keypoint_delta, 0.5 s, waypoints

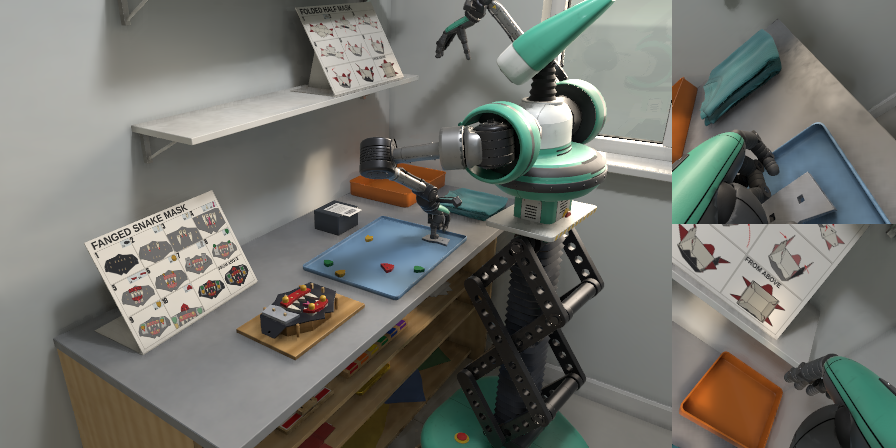R 405 257 2050, 0 100 0, -78 0 62, 96, tips 15 -12 123, 21 106 124, 4 106 125, -13 107 122, -28 104 102. L 332 803 1725, 0 100 0, -55 0 -83, 29, tips 16 -17 107, 16 -78 107, 6 -44 74, -10 -40 66, -22 -40 59. Base. Camera 827, -1 40 92, 100 2 0

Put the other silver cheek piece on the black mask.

R500500500 L499526501502499504497499497t500500500i500500500m499500499r500500500l500500500 B500500500
